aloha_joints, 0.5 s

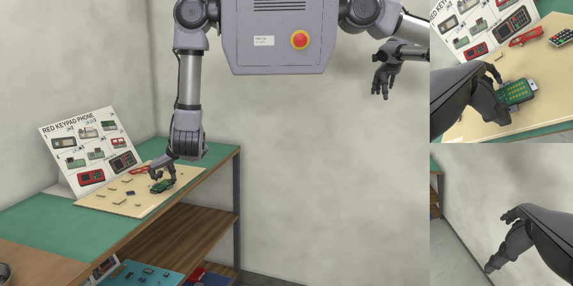R joints -13 72 124 45 -58 38, 456 -444 344, 0 0 -100, 100 0 0, 96, tips 15 -12 123, 26 105 124, 5 106 125, -16 106 122, -40 102 103. L joints -13 4 86 -36 -68 91, 327 400 29, 1 1 -100, -22 -98 -1, 27, tips 15 -17 109, 23 -75 110, 5 -44 71, -11 -41 63, -27 -38 57. Torso joints 675. Base. Camera -1131 97 648, 95 6 -30, 6 -100 -2
[-0.233, 0.071, 1.497, -0.627, -1.185, 1.594, 0.28, 0.015, -0.017, 0.109, 0.023, -0.075, 0.110, 0.005, -0.044, 0.071, -0.011, -0.041, 0.063, -0.027, -0.038, 0.057, -0.235, 1.250, 2.162, 0.793, -1.014, 0.672, 1.00, 0.015, -0.012, 0.123, 0.026, 0.105, 0.124, 0.005, 0.106, 0.125, -0.016, 0.106, 0.122, -0.040, 0.102, 0.103, 0.675, 0.000, 0.000, 0.000]

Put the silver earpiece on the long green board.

[-0.296, 0.147, 1.547, -0.538, -1.015, 1.388, 0.07, 0.015, -0.031, 0.109, 0.022, -0.061, 0.110, 0.005, -0.043, 0.074, -0.011, -0.040, 0.066, -0.027, -0.038, 0.059, -0.234, 1.249, 2.162, 0.792, -1.015, 0.672, 1.00, 0.015, -0.012, 0.123, 0.026, 0.105, 0.124, 0.005, 0.106, 0.125, -0.016, 0.106, 0.122, -0.040, 0.102, 0.103, 0.675, 0.000, 0.000, 0.000]
